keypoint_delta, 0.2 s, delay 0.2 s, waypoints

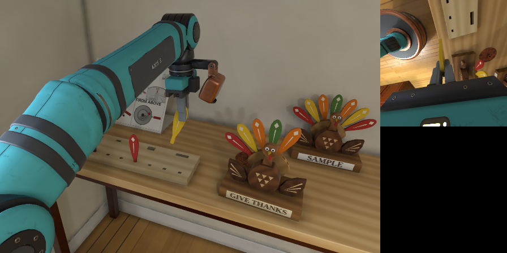R -5 325 662, 7 100 -3, 35 0 94, 7. Camera 606, 2 48 88, 100 -4 0

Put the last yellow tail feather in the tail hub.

R637490456484500513480500500
